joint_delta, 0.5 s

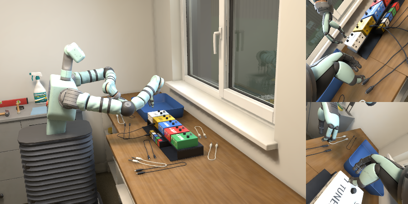R joints 80 34 -31 68 122 -108 -13, 612 -77 154, 0 1 -100, 1 100 1, 20, tips 13 23 104, 20 56 105, 5 55 106. L joints 101 40 -82 125 82 -101 128, 446 -14 107, 0 0 -100, -97 26 0, 20, tips 13 -23 104, 20 -56 105, 5 -55 105. Torso joints 156. Base. Camera 7 -2089 804, 28 92 -29, 95 -31 -5

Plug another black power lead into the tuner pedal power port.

R500500500500500500500499t500501500i500500500m500500500 L458475473491436508507500t500500500i500500500m500501500 B500500500
